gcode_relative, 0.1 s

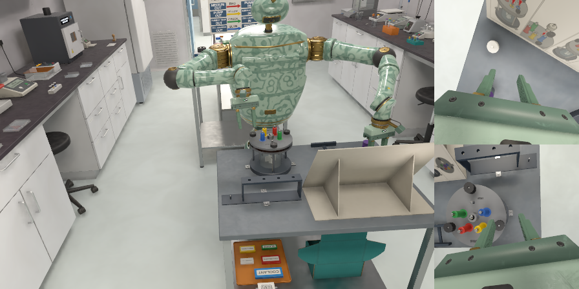R 442 -151 205, 37 5 -93, 13 -99 0, 50. L 552 366 90, 6 3 -100, 23 -97 -1, 47. Base. Camera 1685 -284 821, -87 0 -49, 4 100 -7

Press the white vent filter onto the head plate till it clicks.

T1 G91 G1 X4.4 Y-23.1 Z-6.5 A-0.2 B1.3 C-1.1 S50.2
T2 G91 G1 X7.9 Y16.0 Z-4.4 A-0.4 B1.0 C1.6 S46.8
